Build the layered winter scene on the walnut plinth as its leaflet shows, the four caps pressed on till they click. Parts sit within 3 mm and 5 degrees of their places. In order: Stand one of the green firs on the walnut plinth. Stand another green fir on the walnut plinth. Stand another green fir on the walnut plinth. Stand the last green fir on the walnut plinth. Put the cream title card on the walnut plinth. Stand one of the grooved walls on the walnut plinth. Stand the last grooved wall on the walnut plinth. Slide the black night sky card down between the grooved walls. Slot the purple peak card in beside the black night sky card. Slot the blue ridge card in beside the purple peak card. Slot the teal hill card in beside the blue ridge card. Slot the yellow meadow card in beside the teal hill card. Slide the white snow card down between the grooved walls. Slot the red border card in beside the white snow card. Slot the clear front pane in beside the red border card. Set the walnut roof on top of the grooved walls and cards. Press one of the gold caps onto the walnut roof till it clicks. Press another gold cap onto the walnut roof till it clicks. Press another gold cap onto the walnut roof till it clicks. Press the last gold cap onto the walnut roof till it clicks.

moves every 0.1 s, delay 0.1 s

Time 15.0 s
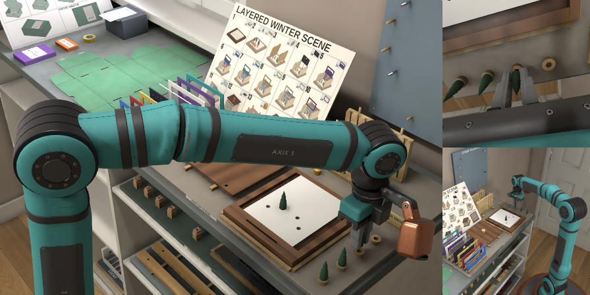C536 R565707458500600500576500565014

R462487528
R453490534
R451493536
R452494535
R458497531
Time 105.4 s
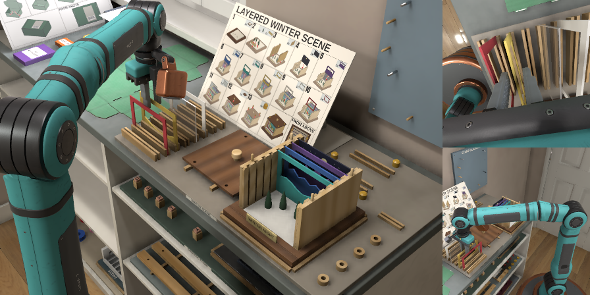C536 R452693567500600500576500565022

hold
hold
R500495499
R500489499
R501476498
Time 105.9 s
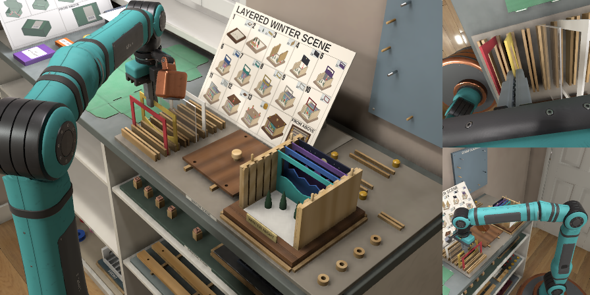C536 R452693567500600500576500565002

R502462497
R508451490
R518448480
R529453469
R539462461
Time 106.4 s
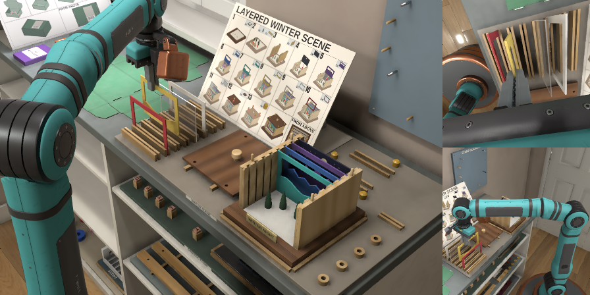C536 R456676563500600501576500565002

R544472456
R547479453
R547483451
R548485451499500499500
R548485451
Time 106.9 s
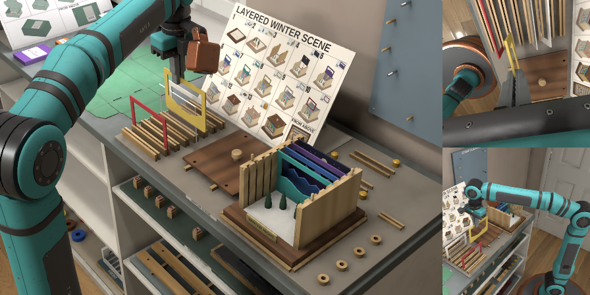C536 R475665545499600501576500565002

R549485451
R549485451
R549485451
R549486451
R549486451
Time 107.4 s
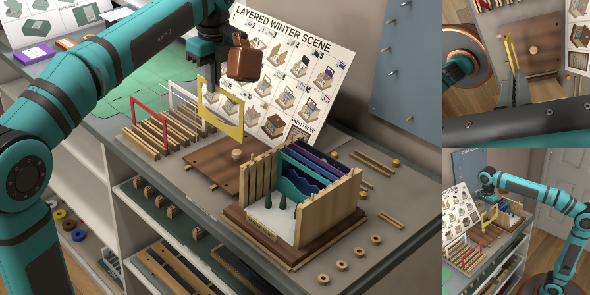C536 R496659524499600501576500565002

R549486451
R548486451
R548486451
R548488452
R546491455
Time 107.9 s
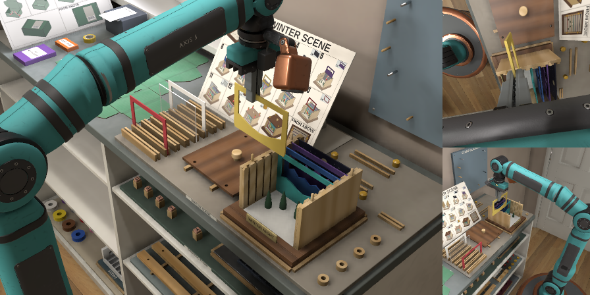C536 R515653506499600501576500565002

R541495460
R531501469
R520506479
R510508489
hold
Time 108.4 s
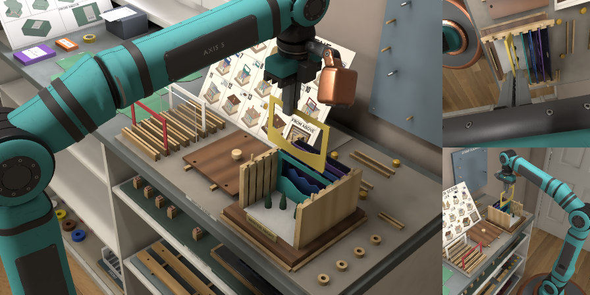C536 R532653490500600500576500565002

hold
hold
hold
hold
R499506499
R499512499
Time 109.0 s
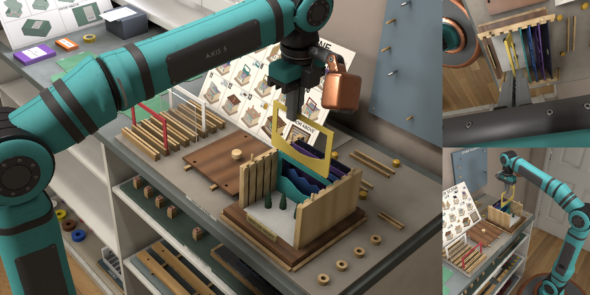C536 R532654489500600500576500565002

R499520500
R499525500
R499532500
R499538499
R499545499
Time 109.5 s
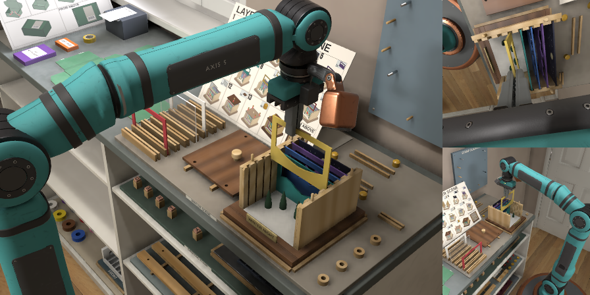C536 R532666489500600500576500565002

R499549499
R499547499
R499540499
R499529499
R499519500
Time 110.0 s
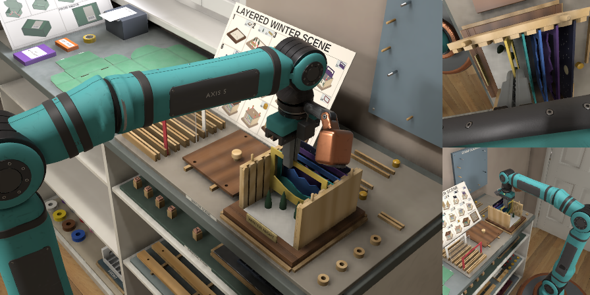C536 R532685489500600500576500565002

R499509500
hold
hold
R499500499500500500510
hold
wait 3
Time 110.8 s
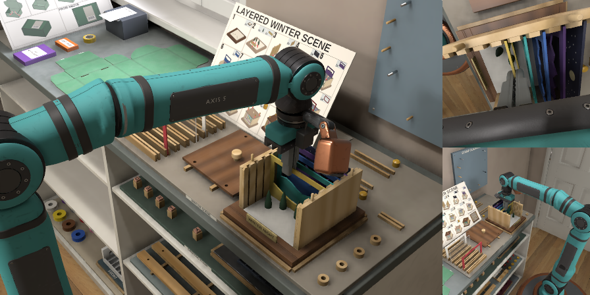C536 R532688489500600500576500565002

hold
R499497500
R499491500
R498484502
R491475511
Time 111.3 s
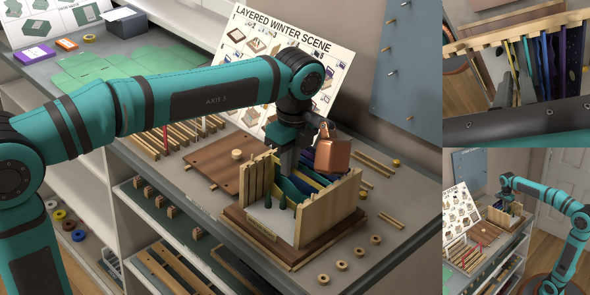C536 R532687489500600500576500565012

R483471523500500500510
R473475538
R466484549
R462494556
R460500558
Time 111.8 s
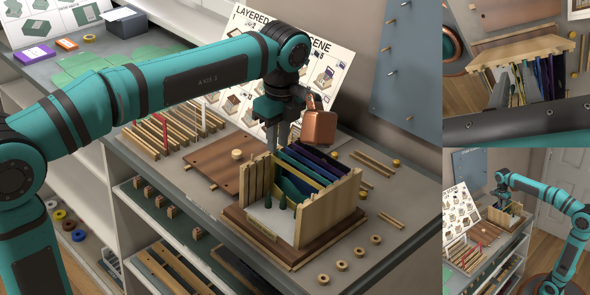C536 R523677503501600500576500565022

R459503558
R459503559
R459503559
R459504559
R459504559
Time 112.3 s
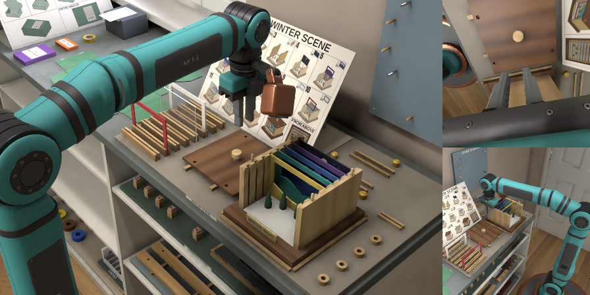C536 R506679529501600499576500565022

R459504558
R459504558
R459503558
R459504559
R459503559
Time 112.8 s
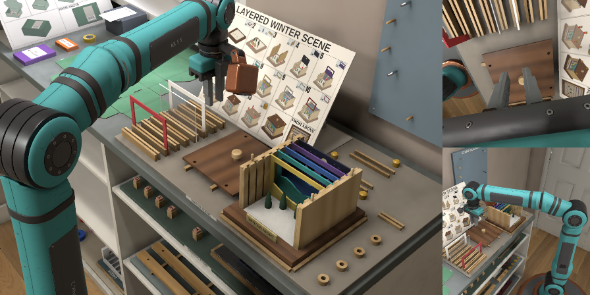C536 R489680554501600499576500565022

R460505557
R462504554
R467505547
R474506538
R483507524
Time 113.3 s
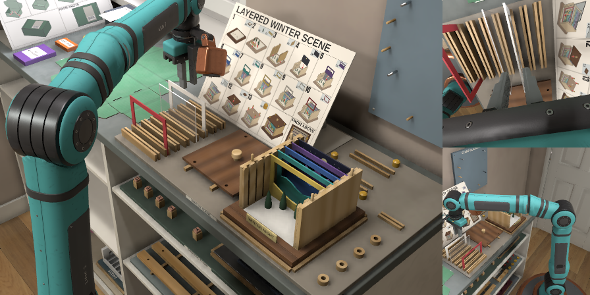C536 R474682576501600499576500565022

R491508512
R496506504
hold
hold
hold
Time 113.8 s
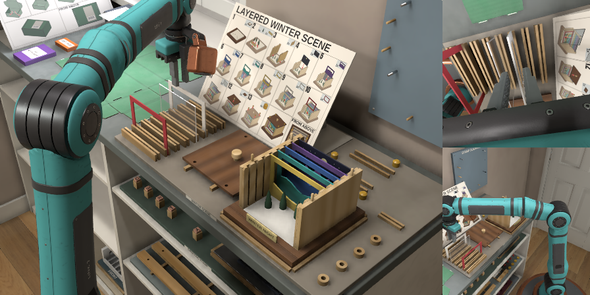C536 R470686582500600500576500565022

hold
R500506499
R500514498
R500519498
R499518498
R499511499
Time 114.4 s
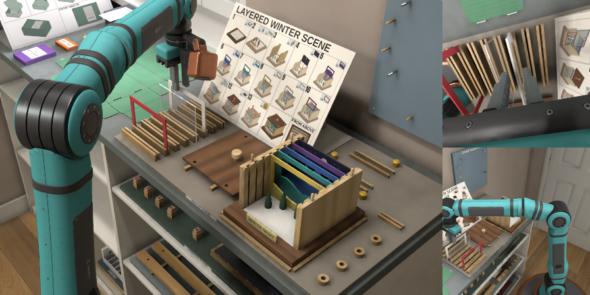C536 R470690582500600500576500565022

R499505499
hold
hold
R500499499500500500478
hold
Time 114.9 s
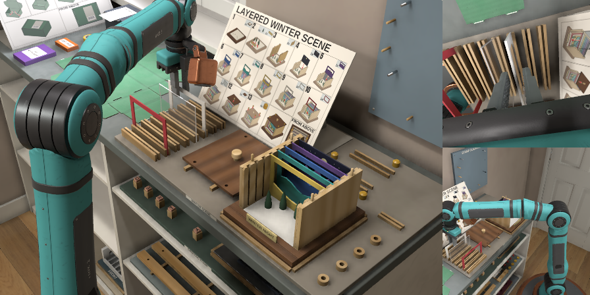C536 R470693582500600500576500565022

hold
hold
R499495498
R499488498
R500475498
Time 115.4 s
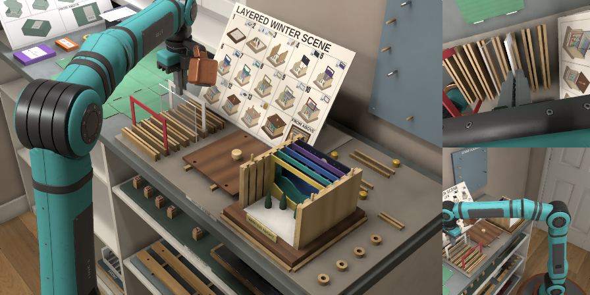C536 R470693582500600500576500565002

R501460497
R504448491
R510442481
R517446468
R525455457
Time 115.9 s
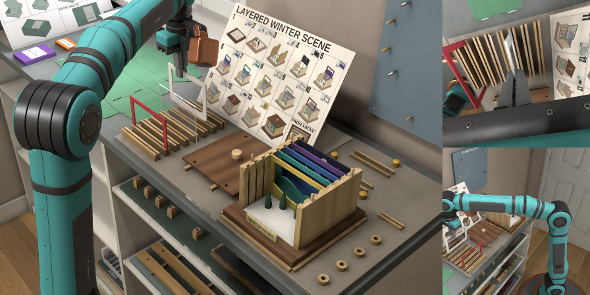C536 R472674579500600500576500565002

R530467448
R533478443
R534485440
R535488439
R536489439
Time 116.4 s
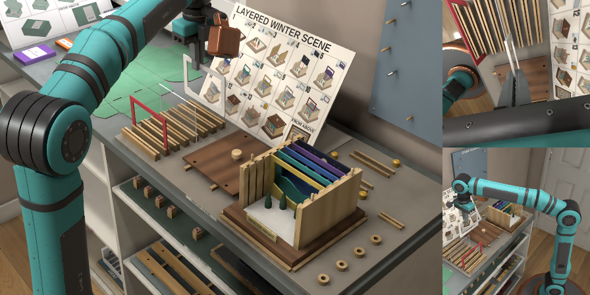C536 R484663559499600500576500565002

R536489439
R536490439
R536490439
R536490438
R536490438
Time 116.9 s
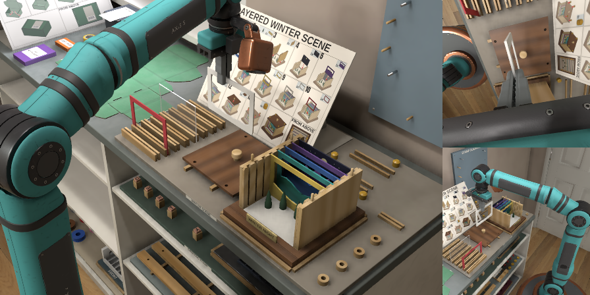C536 R501658531499600501576500565002

R536490438
R536490439
R536490439
R535490439
R533492443
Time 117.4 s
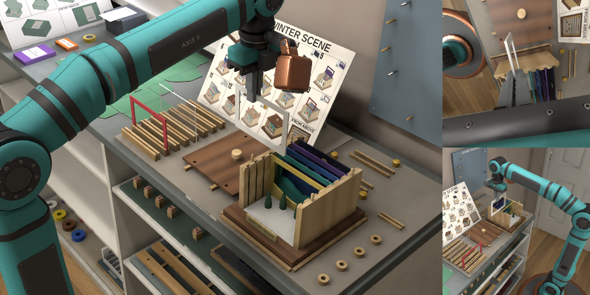C536 R517654505499600501576500565002

R530494449
R523497460
R516501472
R509503484
hold
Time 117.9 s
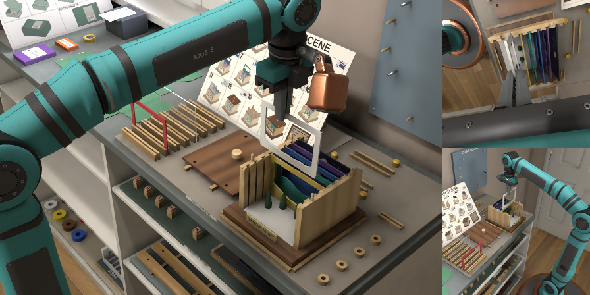C536 R527653487500600500576500565002

hold
hold
hold
R499505500
R499512500
R499520500
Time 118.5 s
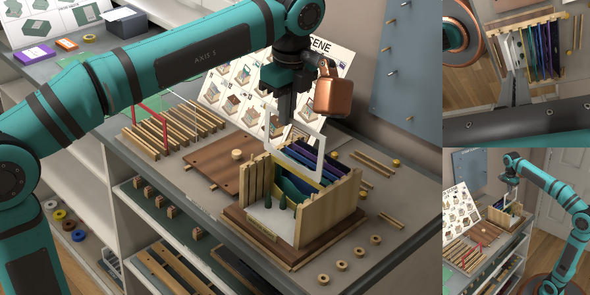C536 R528655486500600500576500565002

R499525500
R499532499
R499538499
R499545499
R499549499
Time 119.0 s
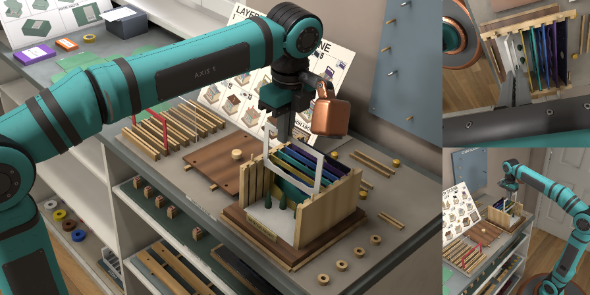C536 R528666486500600500576500565002

R499547499
R499540499
R498529500
R499519500
R499509500
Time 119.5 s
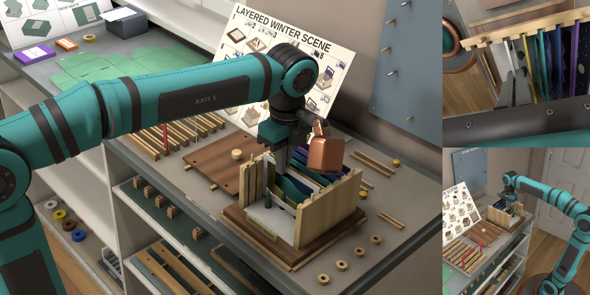C536 R528686486500600500576500565002

hold
R499500499
hold
hold
R499499500500500500510
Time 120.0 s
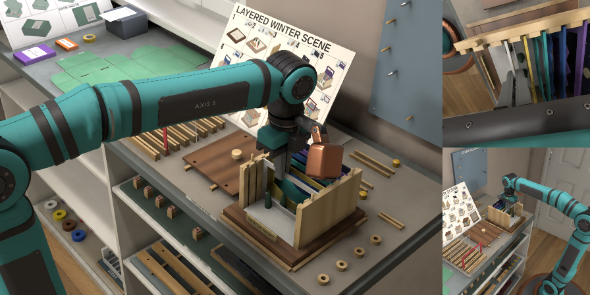C536 R528688486500600500576500565002

hold
hold
hold
R499495499
R499489499
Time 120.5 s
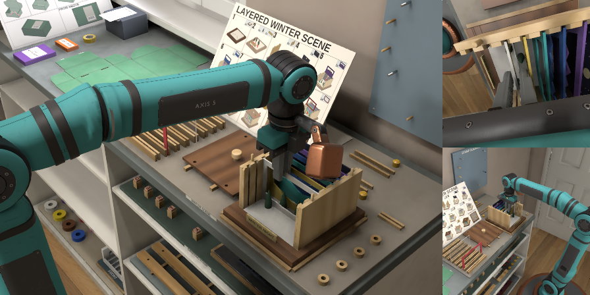C536 R528688486500600500576500565012

R497479502
R492468506
R482464516
R470467527
R459477536500500500510
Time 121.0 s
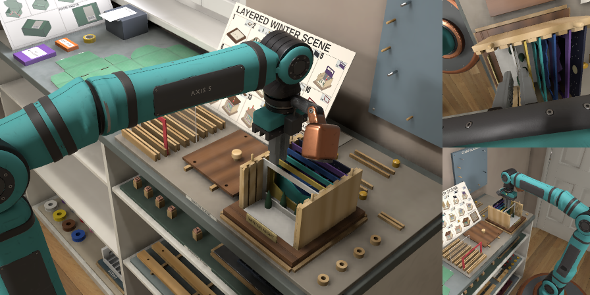C536 R523676490500600500576500565012

R453489542
R451498544
R450504545
R450506545
R450507545
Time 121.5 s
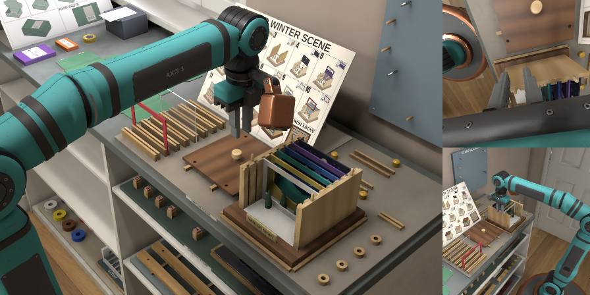C536 R505674507501600499576500565022

R450506545
R450507545
R449507545
R449507546
R450506546
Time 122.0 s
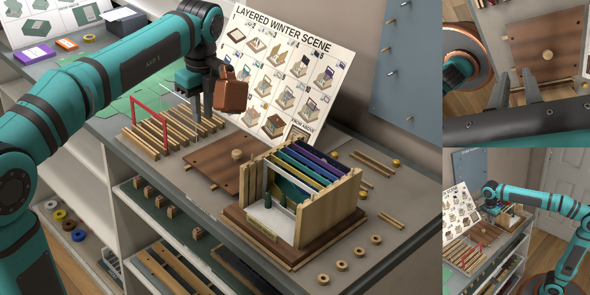C536 R482677529501600499576500565022

R450506546
R450507545
R450507545
R451507544
R453507543
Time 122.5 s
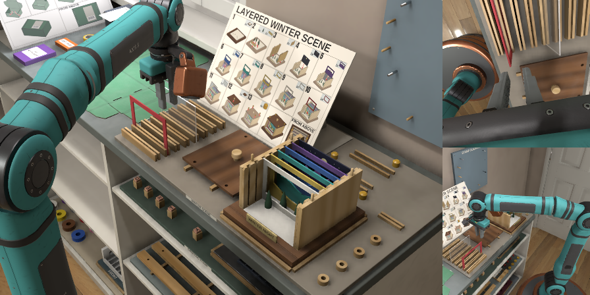C536 R461680549501600499576500565022

R457508538
R464508531
R475508522
R485509512
R493508505
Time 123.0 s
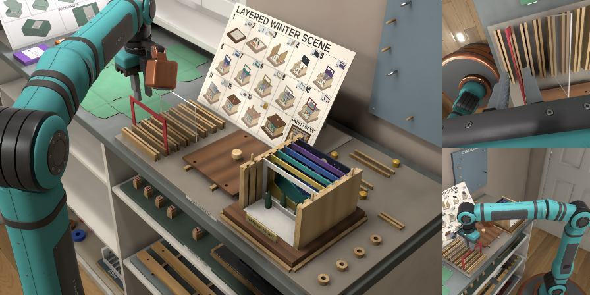C536 R447684561501600499576500565022

hold
hold
hold
R500503499
R500507499
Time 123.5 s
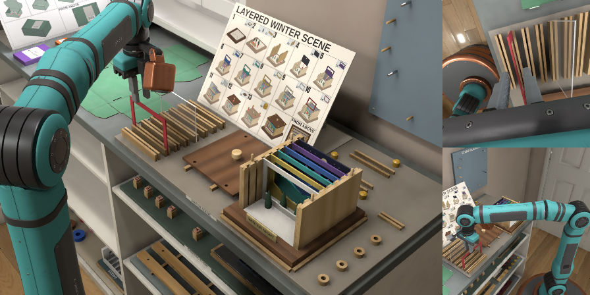C536 R446686562500600500576500565022

R500513499
R499517499
R499516499
R499512499
hold
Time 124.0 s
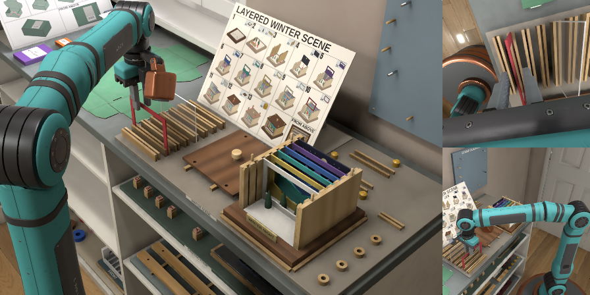C536 R446692562500600500576500565022

hold
hold
R500499499501500500478
hold
hold
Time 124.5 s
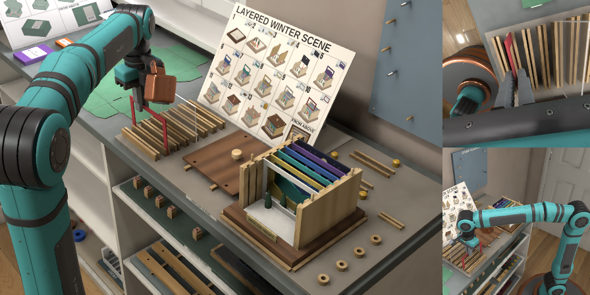C536 R446693562500600500576500565002

hold
R499498499
R499492499
R499483498
R501466497
R503453495
R510443488
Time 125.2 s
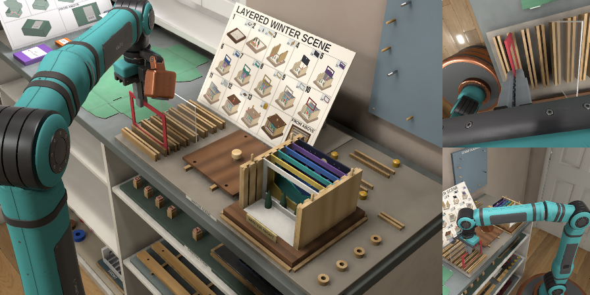C536 R446686562500600501576500565002

R518442479
R529448468
R538458460
R544470454
R547478450
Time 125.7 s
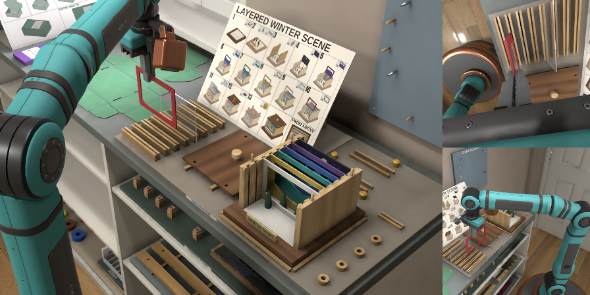C536 R457665551499600501576500565002

R548483448499500499500
R548485448
R548486448
R549486448
R549486448
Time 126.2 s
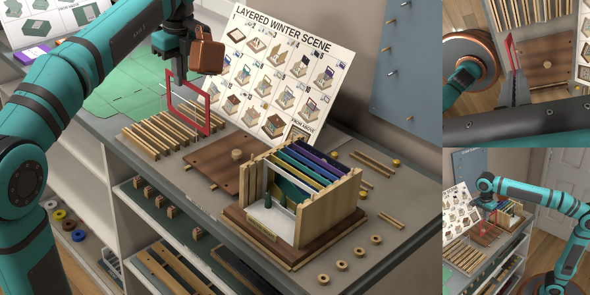C536 R478658530499600501576500565002

R549486448
R549486448
R549486448
R549486448
R549486448
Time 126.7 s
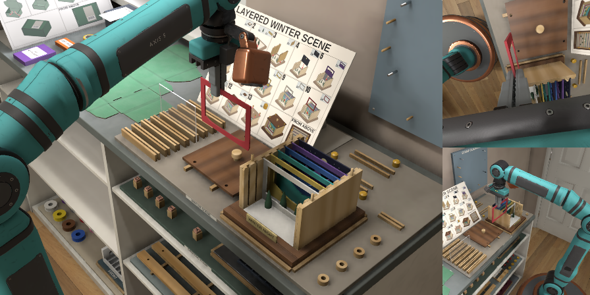C536 R497652510499600501576500565002

R549489448
R548492449
R543500454
R536508462
R523514475
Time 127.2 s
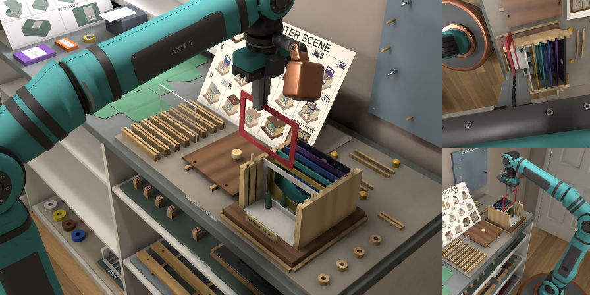C536 R519649487500600501576500565002

R512515486
R504511495
R501505498
hold
R499500499
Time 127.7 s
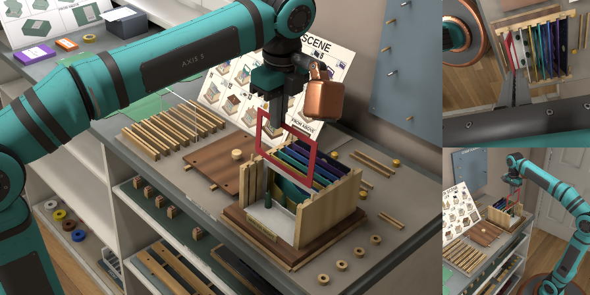C536 R524653482500600500576500565002

hold
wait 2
R499505500
R499512499
R499520499
R500526499
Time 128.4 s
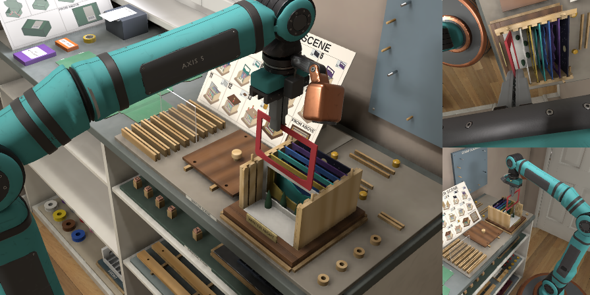C536 R524655482500600500576500565002

R499532499
R500538500
R499545500
R499550500
R499547499
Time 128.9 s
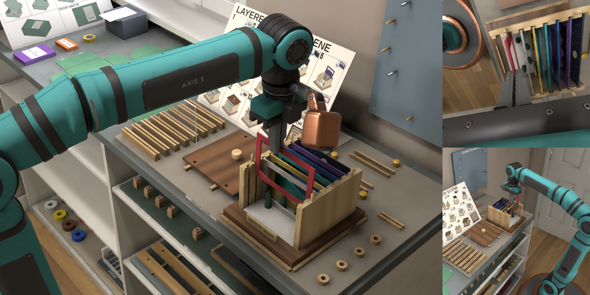C536 R524670482500600500576500565002

R499540499
R499528499
R499519500
R499509500
hold
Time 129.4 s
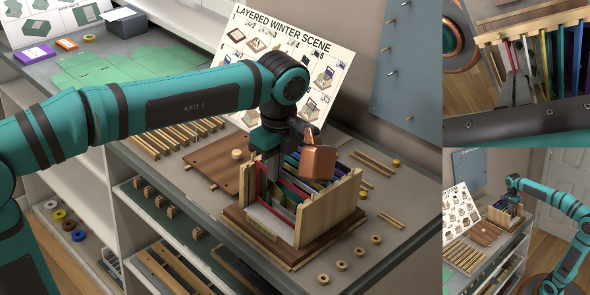C536 R524687482501600500576500565002

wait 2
R499500499
R499499500
hold
R499500500
R499501500
R499502500
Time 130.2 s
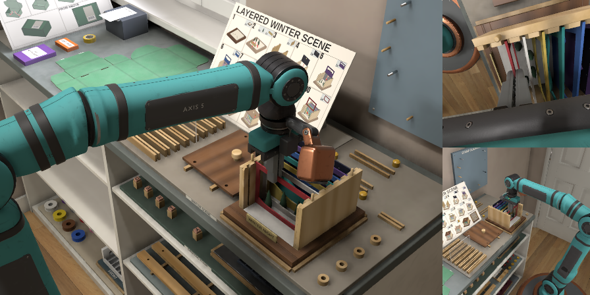C536 R524687482501600499576500565002

hold
R499502499
hold
hold
R499499500500500500500
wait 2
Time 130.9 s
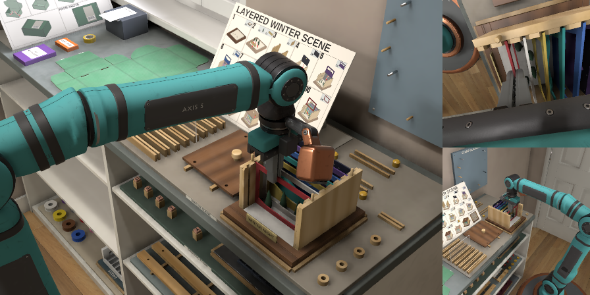C536 R524687483501600499576500565002

hold
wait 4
R499499499500500500510
hold
hold
hold
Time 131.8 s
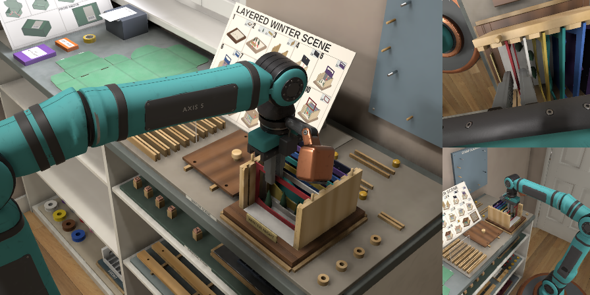C536 R524687482501600499576500565012

R499498500
R499493500501500501500
R498486501
R496474505
R490465514
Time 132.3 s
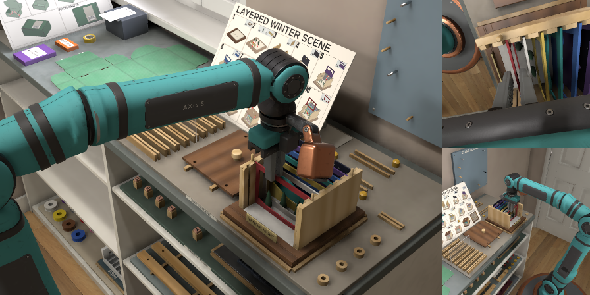C536 R523683483500600500576500565012

R481465528
R473473541500500500510
R467485550
R464495555
R463502557
